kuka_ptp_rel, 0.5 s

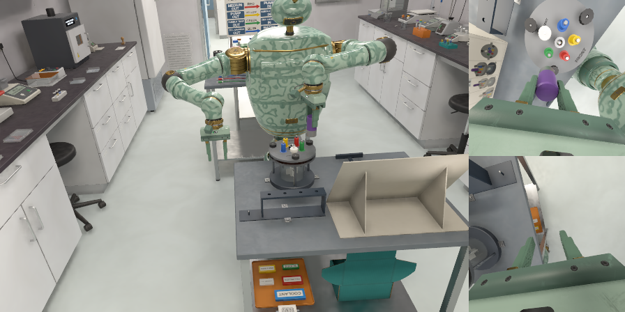R joints 83 69 -82 111 102 -92 71, 480 -349 145, 20 0 -98, 0 -100 0, 50. L joints 113 15 -99 96 136 -102 34, 455 21 254, 0 1 -100, -97 -23 0, 37. Torso joints 310. Base. Camera 1685 -284 821, -87 0 -49, 4 100 -7

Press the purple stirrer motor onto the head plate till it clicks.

R: PTP_REL {A1 0.04, A2 -0.06, A3 -0.01, A4 0.03, A5 0.01, A6 -0.08, A7 0.11}
L: PTP_REL {A1 -4.43, A2 -12.35, A3 2.82, A4 -11.68, A5 -2.01, A6 -2.48, A7 -12.35}
L: GRIP(27.3)
